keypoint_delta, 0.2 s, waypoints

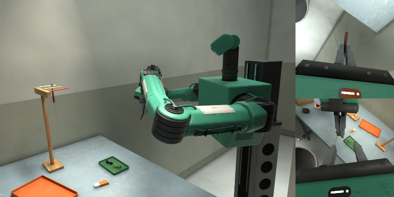R -19 245 1154, -22 54 -81, -92 -39 0, 45. L -27 302 1060, -15 87 48, -88 -34 33, 6. Base. Camera 562, -1 22 98, 100 3 0

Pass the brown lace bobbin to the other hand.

R492516484508502503508502498 L499481498511481530501478536 B500500500
